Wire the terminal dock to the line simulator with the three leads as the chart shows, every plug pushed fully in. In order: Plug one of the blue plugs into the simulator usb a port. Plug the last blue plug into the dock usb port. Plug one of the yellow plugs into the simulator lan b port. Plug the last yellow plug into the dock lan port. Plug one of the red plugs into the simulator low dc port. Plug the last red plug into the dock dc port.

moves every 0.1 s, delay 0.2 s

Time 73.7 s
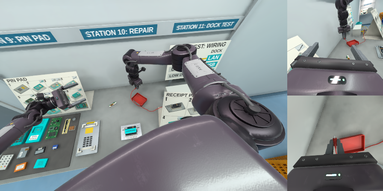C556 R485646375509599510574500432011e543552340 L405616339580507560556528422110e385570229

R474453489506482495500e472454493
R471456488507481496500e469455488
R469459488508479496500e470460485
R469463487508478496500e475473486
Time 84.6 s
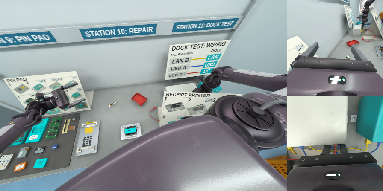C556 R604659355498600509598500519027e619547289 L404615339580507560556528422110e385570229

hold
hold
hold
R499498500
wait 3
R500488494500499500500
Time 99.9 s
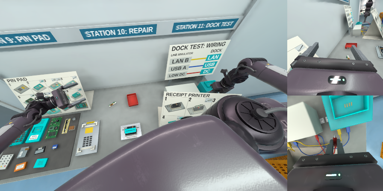C556 R632643355498599516600502506011e622547276 L404616340580507560556529422110e385571229

R531503506500494499500
R523502504499496499500
R515501503499497499500
R508500501
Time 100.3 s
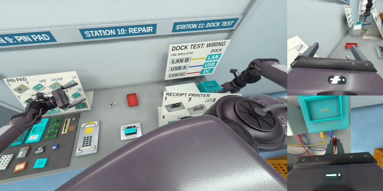C556 R648644358496599516599501516011e620546285 L404615339580507560556528422110e385571229

R502499500500500499500
hold
hold
hold
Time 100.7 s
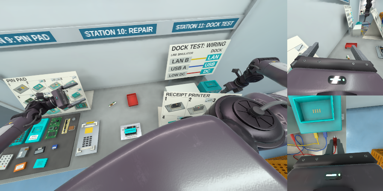C556 R651645359497599515598500518011e619546288 L404615339580507560556528422110e385571229

hold
R499499498
hold
hold
hold
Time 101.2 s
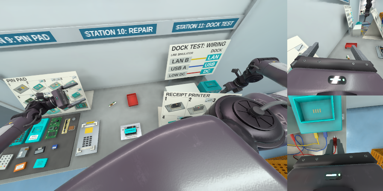C556 R651645359497599515598500518011e620546287 L404615339580507560556528422110e385571229

R499499499
hold
R499503499
R499513499500499500500
R499522500
R499525501501499500500
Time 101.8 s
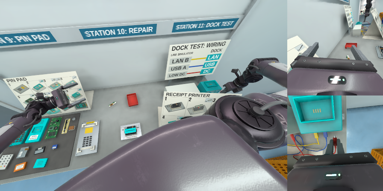C556 R651646359497599515598500518011e619547289 L404615339580507560556528422110e385571229

R498523501501498500500
R499516501
R499508502
R499503502
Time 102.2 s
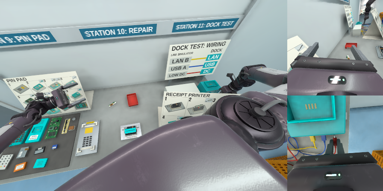C556 R651658360497599515598500520011e617548294 L404615339580507560556528422110e384571229

R499500502
R499498503
R498498504
R497499508
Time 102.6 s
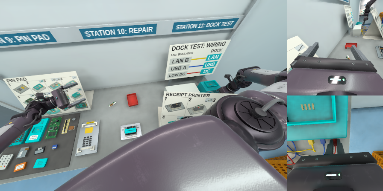C556 R651659361497599515598500520011e616549296 L404615339580507560556528422110e385571229

R497499511
R496499514
R496499515
R496499514
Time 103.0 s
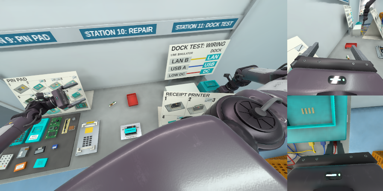C556 R650659363497599514598500520011e614549301 L404615340580507560556529422110e385571230

R497499509e500496503
R498499502e503494496
R499499498e504495492
hold
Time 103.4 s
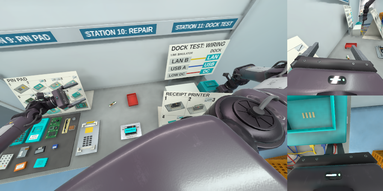C556 R650659365497599513598500520011e614548302 L404615340580507560556529422110e385571230

hold
hold
R499498498500500500500
hold
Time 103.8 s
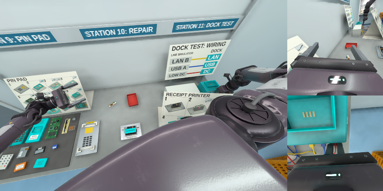C556 R650659363497599515598500520011e615547299 L404615339580507560556528422110e385571229

hold
hold
R500498498500500500516
hold
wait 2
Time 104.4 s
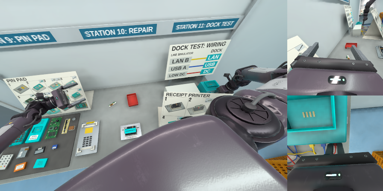C556 R650659363497599515598500520011e615547299 L404615339580507560556528422110e384571229

hold
R499499499
R499497498
R499488493501499500500
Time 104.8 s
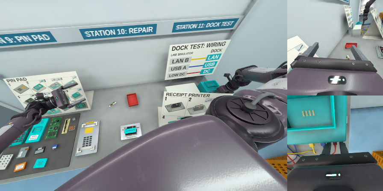C556 R650659363497599515598500520027e615547299 L404615339580507560556528422110e385571229

R500476487
R501464479501500501500
R500454477501500501500
R497447482
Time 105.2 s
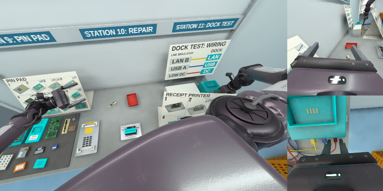C556 R650652359497599516598500520027e619543289 L404615339580507560556528422110e385571228

R494446490e504485474
R492451498
R491459503
R493471503499500500500
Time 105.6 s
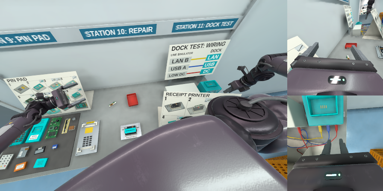C556 R649629353497598517598500520027e621535277 L404615340580507560556528422110e385571230

R495482502
R497491501
hold
hold
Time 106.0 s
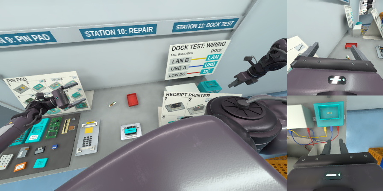C556 R647618355497599516598500520027e621533276 L404615339580507560556528422110e385571229

hold
hold
hold
hold
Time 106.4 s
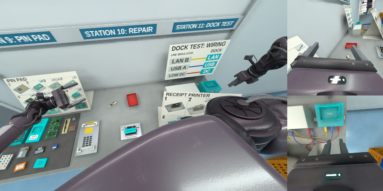C556 R647618355497599516598500520027e621533276 L404615339580507560556528422110e385571229

hold
hold
hold
hold
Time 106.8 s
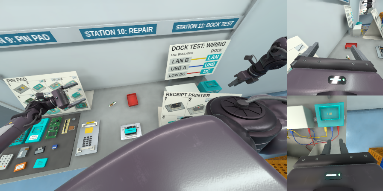C556 R647618355497599516598500520027e621533276 L404615339580507560556528422110e385571229

done
